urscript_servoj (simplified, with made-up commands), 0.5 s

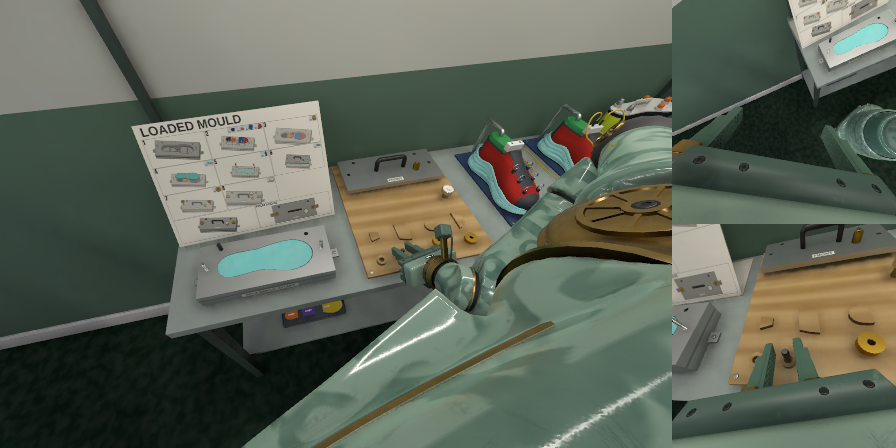R joints 52 78 -124 129 -14 -88 -25, 295 -385 37, 80 -20 -57, -24 -97 1, 26. L joints 37 105 -7 137 -98 78 -37, 365 324 399, 53 -20 -83, -77 -53 -36, 110. Torso joints 389. Base. Head -37 52. Camera 109 -45 589, 49 -37 -79, -60 -80 0
right: servoj([0.9003, 1.3573, -2.1700, 2.2524, -0.2510, -1.5402, -0.4397])
right: rq_move(195)
left: servoj([0.6506, 1.8343, -0.1278, 2.3964, -1.7097, 1.3594, -0.6391])
left: rq_move(0)
set_torso([0.389])
set_base([0.000, 0.000, 0.0000])
set_head([-0.6422, 0.9070])

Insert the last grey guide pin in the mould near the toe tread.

right: servoj([0.9022, 1.3556, -2.1692, 2.2447, -0.2487, -1.5239, -0.4418])
right: rq_move(255)
set_base([0.000, 0.000, 0.0001])
